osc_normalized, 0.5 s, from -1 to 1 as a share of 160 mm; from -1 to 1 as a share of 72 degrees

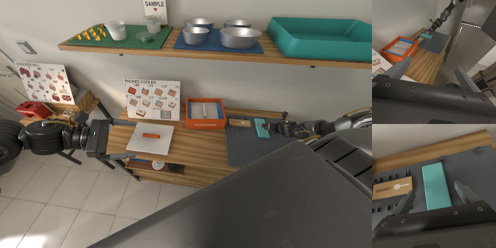R 364 -761 81, 58 -34 -74, -51 -86 -1, 99. L 401 49 403, -14 -89 -43, -97 21 -13, 110. Base. Camera 119 -31 778, 56 -25 -79, -41 -91 0

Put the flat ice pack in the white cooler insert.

[0.128, -0.079, -0.242, -0.006, 0.003, -0.007, -0.80, 0.000, 0.000, 0.000, 0.000, 0.000, 0.000, -1.00, 0.000, 0.000, 0.000]
